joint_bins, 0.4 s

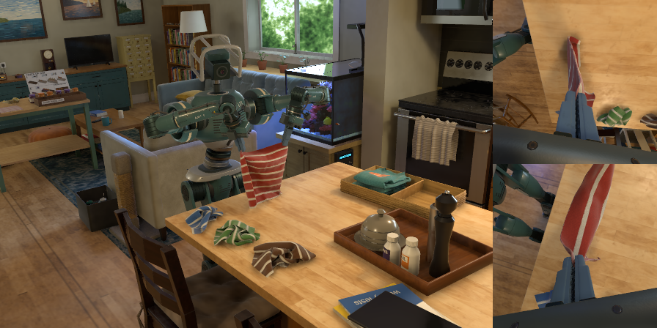R joints 106 45 -86 91 123 -96 111, 448 -160 260, -16 36 -92, 86 50 4, 3. L joints 103 35 -84 97 114 -83 -36, 445 59 235, -5 -37 -93, 98 -17 2, 2. Torso joints 457. Base. Camera 1977 -1176 843, -78 53 -33, 57 82 -5

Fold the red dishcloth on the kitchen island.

134 134 135 137 140 147 181 12 137 145 140 133 139 121 142 0 128 128 128 128
